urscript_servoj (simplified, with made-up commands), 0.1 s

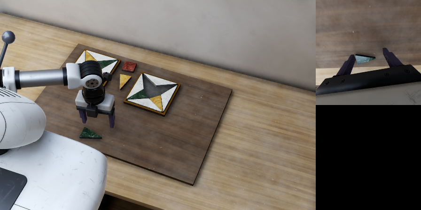R joints -71 104 85 131 77 84 -67, 599 28 56, 1 0 -100, 14 -99 0, 82. Torso joints 596. Base. Camera -225 -464 1279, 60 21 -77, 34 -94 1
servoj([-1.2458, 1.8107, 1.4847, 2.2829, 1.3403, 1.4748, -1.1781])
rq_move(65)
set_torso([0.596])
set_base([0.000, 0.000, 0.0000])

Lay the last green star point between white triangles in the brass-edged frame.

servoj([-1.3239, 1.7882, 1.4796, 2.3632, 1.3513, 1.4772, -1.0840])
set_torso([0.597])
